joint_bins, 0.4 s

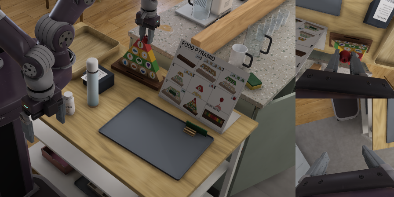R joints -22 -4 21 110 0 54 22, 342 -72 432, 0 0 -100, 0 100 0, 94. L joints 91 46 18 72 0 44 6, 53 673 242, 1 -1 -100, -99 -13 0, 31. Torso joints 771. Base. Camera 1056 -531 1284, -47 59 -66, 74 67 7

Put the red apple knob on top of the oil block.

129 128 128 128 128 128 127 255 143 153 113 96 128 149 113 67 128 128 128 128
